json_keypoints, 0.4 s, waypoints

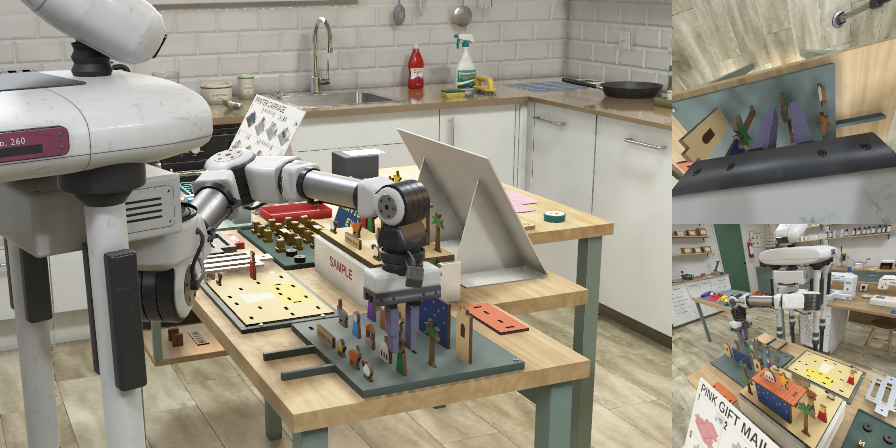R 595 -126 914, 0 0 -100, -97 25 0, 19. Base. Camera -355 -1253 1483, 57 78 -25, 81 -59 -1
{"arm": {"points": [595.0, -125.7, 1034.0, 613.7, -131.2, 914.0, 575.6, -121.3, 914.0]}, "base": [0.0, 0.0, 0.000]}

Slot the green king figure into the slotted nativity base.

{"arm": {"points": [594.8, -125.6, 1022.4, 604.3, -128.8, 902.4, 584.7, -123.7, 902.4]}, "base": [0.1, -0.1, 0.000]}
